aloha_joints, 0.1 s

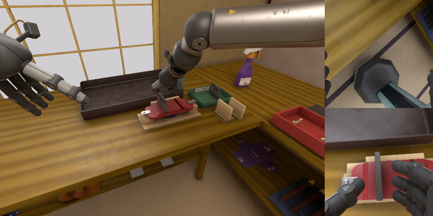R joints -44 145 56 104 -55 0 -119, 676 -174 170, 64 8 -77, 13 -99 1, 35, tips 0 -28 145, 23 25 146, 0 25 147, -23 25 146. L joints 152 43 -116 107 -60 53 -134, 472 118 289, 9 -45 -89, -58 -75 32, 126, tips 0 76 145, 23 -74 147, 0 -74 147, -23 -74 147. Torso joints 579. Base. Camera 139 -23 471, 79 -21 -58, -26 -97 0
[2.651, 0.748, -2.022, 1.860, -1.044, 0.920, -2.333, 1.00, 0.000, 0.076, 0.145, 0.023, -0.074, 0.147, 0.000, -0.074, 0.147, -0.023, -0.074, 0.147, -0.771, 2.535, 0.981, 1.815, -0.962, -0.006, -2.078, 0.28, 0.000, -0.028, 0.145, 0.023, 0.025, 0.146, 0.000, 0.025, 0.147, -0.023, 0.025, 0.146, 0.579, 0.000, 0.000, 0.000]

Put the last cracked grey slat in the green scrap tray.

[2.651, 0.747, -2.023, 1.859, -1.044, 0.920, -2.333, 1.00, 0.000, 0.076, 0.145, 0.023, -0.074, 0.147, 0.000, -0.074, 0.147, -0.023, -0.074, 0.147, -0.794, 2.540, 0.968, 1.811, -0.939, -0.027, -2.079, 0.23, 0.000, -0.024, 0.145, 0.023, 0.020, 0.146, 0.000, 0.020, 0.147, -0.023, 0.021, 0.146, 0.579, 0.000, 0.000, 0.000]
